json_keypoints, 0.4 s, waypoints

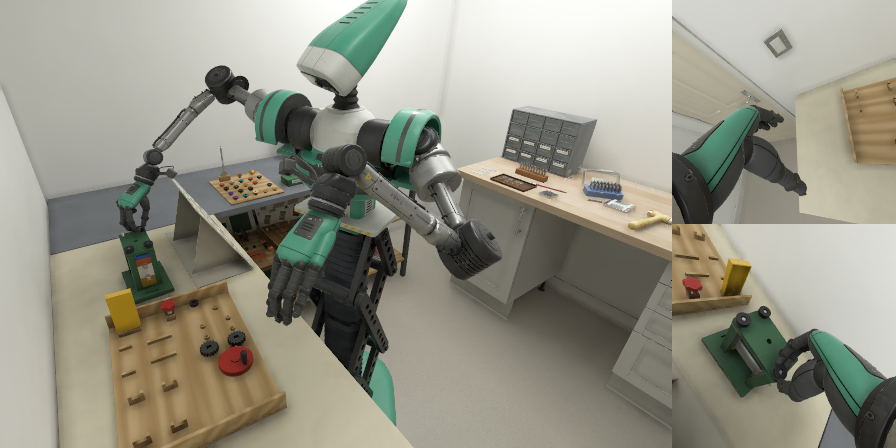R 334 -549 1033, 0 -2 -100, 100 6 0, 19, tips 7 30 124, 25 62 125, 7 65 126, -10 43 56, -22 42 51. L 495 226 1234, 0 0 -100, -100 0 0, 96, tips 15 12 123, 21 -106 124, 4 -106 125, -13 -107 122, -28 -104 102. Base. Camera 874 545 1631, -73 -48 -48, -55 83 2
{"right": {"points": [333.2, -546.9, 1152.9, 314.3, -549.9, 1032.9, 352.9, -547.5, 1033.0], "thumb": [6.5, 30.1, 123.7], "index": [24.8, 62.4, 125.1], "middle": [7.4, 65.1, 126.1], "ring": [-10.1, 42.7, 55.8], "little": [-21.8, 41.7, 51.1]}, "left": {"points": [495.2, 226.5, 1354.3, 436.9, 226.4, 1234.4, 552.9, 226.4, 1234.1], "thumb": [15.0, 12.0, 123.1], "index": [21.1, -105.7, 124.2], "middle": [4.0, -106.2, 125.3], "ring": [-12.6, -106.9, 121.5], "little": [-28.1, -104.4, 102.2]}, "base": [0.0, 0.0, 0.000]}

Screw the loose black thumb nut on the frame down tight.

{"right": {"points": [332.6, -548.0, 1184.9, 306.7, -551.1, 1064.9, 358.8, -548.4, 1065.0], "thumb": [11.7, 21.8, 124.5], "index": [24.8, 70.9, 125.6], "middle": [6.7, 72.7, 125.5], "ring": [-10.2, 39.7, 58.8], "little": [-21.8, 41.7, 54.1]}, "left": {"points": [495.1, 226.4, 1354.4, 436.8, 226.4, 1234.5, 552.8, 226.3, 1234.2]}}
